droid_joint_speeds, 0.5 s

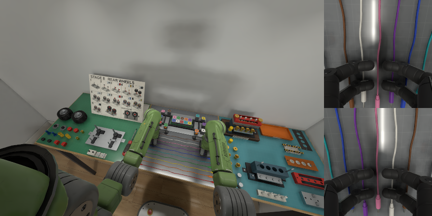R joints -4 -15 67 39 36 -110 40, 494 -169 849, 0 0 -100, 100 -2 0, 11, tips 18 -14 130, 18 14 130, -18 14 130, -18 -14 130. L joints -7 -9 53 51 39 -116 44, 501 149 849, 0 0 -100, -100 3 0, 12, tips 18 14 130, 18 -14 130, -18 -14 130, -18 14 130. Torso joints 787. Base. Camera 109 16 1632, 65 14 -75, 21 -98 0

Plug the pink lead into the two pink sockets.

[0.00, 0.00, 0.00, 0.00, 0.00, 0.00, 0.00, 1.00, 0.000, 0.014, 0.000, 0.000, -0.014, -0.001, 0.000, -0.011, -0.001, 0.000, 0.016, -0.001, 0.00, 0.00, 0.00, 0.00, 0.00, 0.00, 0.00, 0.91, 0.000, 0.000, 0.000, 0.000, 0.000, 0.000, 0.000, 0.000, 0.000, 0.000, 0.000, 0.000, 0.000, 0.000, 0.000, 0.000]
